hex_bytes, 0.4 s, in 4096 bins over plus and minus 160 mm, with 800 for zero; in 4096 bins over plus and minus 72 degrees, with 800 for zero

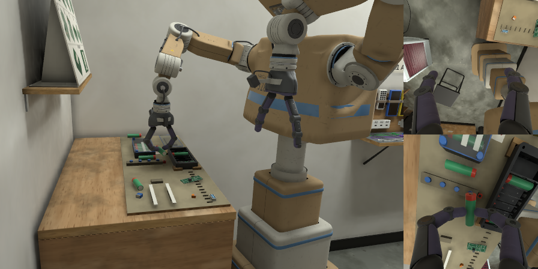R -134 350 1107, -2 100 5, 85 -1 52, 12, tips 0 -15 130, 0 13 131. L 184 180 739, 0 100 0, -42 0 91, 126, tips 0 75 146, 0 -74 147. Base. Camera 413, 1 25 97, 100 -4 0

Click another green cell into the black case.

885A3780E7E6819486FFF800800800800800800800800800800800800000800800800800800800800800800
